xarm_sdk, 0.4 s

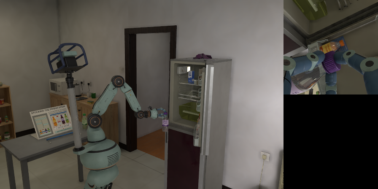R -337 -557 1129, -45 -89 -9, -77 33 55, 21, tips 0 -19 146, 13 6 146, -19 11 145. Base. Camera -1555 1153 1761, 64 -74 -21, -75 -66 0
arm.set_servo_cartesian([-336.8, -556.9, 1129.1, 99.0, -56.2, -34.0])
arm.set_gripper_position(123)
arm.move_thumb(0.0, -18.7, 146.3)
arm.move_index(12.6, 6.1, 145.9)
arm.move_middle(-18.9, 11.4, 145.4)
base.move(0.0, 0.0, 0.0)

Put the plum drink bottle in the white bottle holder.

arm.set_servo_cartesian([-466.0, -556.4, 1155.0, 97.5, -56.1, -54.5])
arm.set_gripper_position(34)
arm.move_thumb(0.0, 2.5, 135.2)
arm.move_index(-9.0, -10.5, 129.6)
arm.move_middle(6.5, -1.3, 130.6)
